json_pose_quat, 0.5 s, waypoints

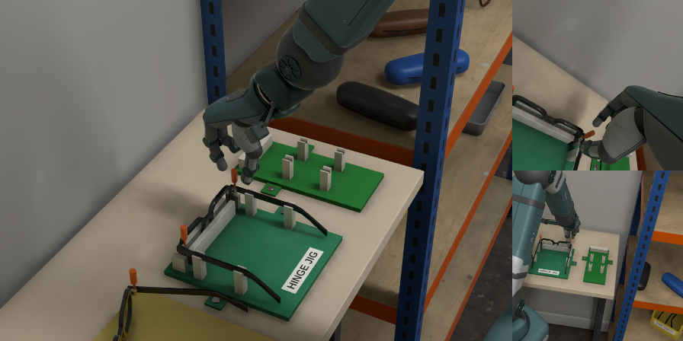R 587 91 81, 0 0 -100, 99 14 0, 16, tips 15 25 124, 15 68 125, 7 45 73. Camera -121 633 775, 61 -50 -62, -65 -76 -3
{"arm": {"position": [0.587, 0.091, 0.081], "rotation": [0.000, 0.655, 0.755, 0.000], "gripper": 0.016, "thumb": [0.015, 0.025, 0.124], "index": [0.015, 0.068, 0.125], "middle": [0.007, 0.045, 0.073]}}

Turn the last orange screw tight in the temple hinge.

{"arm": {"position": [0.563, 0.082, 0.121], "rotation": [0.001, 0.659, 0.752, 0.001], "gripper": 0.021, "thumb": [0.015, 0.022, 0.124], "index": [0.016, 0.072, 0.125], "middle": [0.007, 0.044, 0.074]}}
